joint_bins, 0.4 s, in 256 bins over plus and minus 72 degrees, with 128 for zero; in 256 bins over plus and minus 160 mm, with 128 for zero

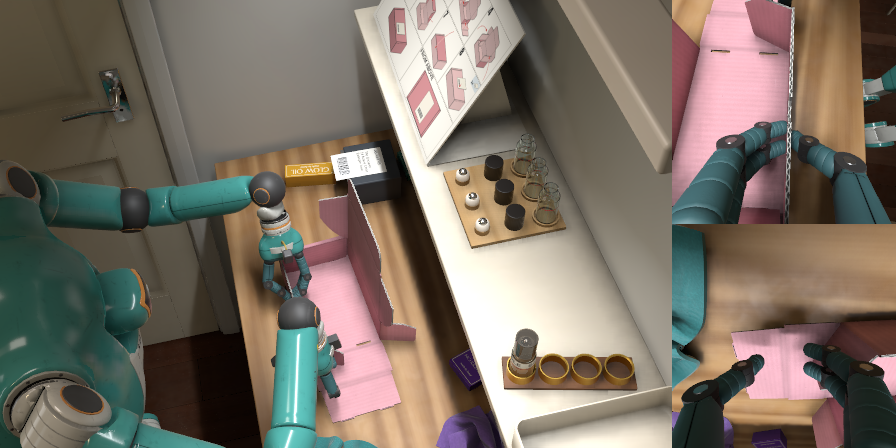R joints 54 39 -52 103 50 -95 -19, 453 -135 47, 17 -3 -98, 13 99 -1, 42, tips 0 -30 146, 12 29 146, -12 29 146. L joints 41 23 -20 87 60 -94 28, 461 78 41, -6 -49 -87, -99 13 0, 0, tips 0 11 144, 12 -3 145, -12 -2 144. Torso joints 480. Base. Camera 208 -948 1595, 21 58 -79, 91 -40 -6

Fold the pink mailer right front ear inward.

139 110 126 102 132 127 123 86 128 128 128 128 128 128 128 128 128 128 128 128 128 128 128 128 0 128 128 128 128 128 128 128 128 128 128 128 128 128
